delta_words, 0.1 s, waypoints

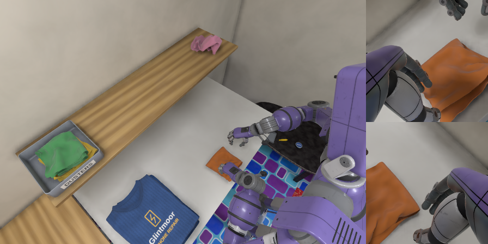R 296 955 494, -2 100 -8, -96 0 29, 35, tips 15 22 125, 21 72 125, 4 72 126, -13 73 121. L 240 985 336, 0 100 7, 60 6 -80, 36, tips 15 -21 125, 21 -72 125, 4 -72 125, -13 -72 122. Base. Camera 1826, 0 83 56, 100 0 0

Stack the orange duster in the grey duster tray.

R left 30 down 10 near 1 tipaway 0 open 1t500500500i500500500m500500500r500500500 L left 31 up 9 away 29 tipnear 1 cw 3 tipright 2 open 1t500500500i500500500m501500500r500500501 B500500500
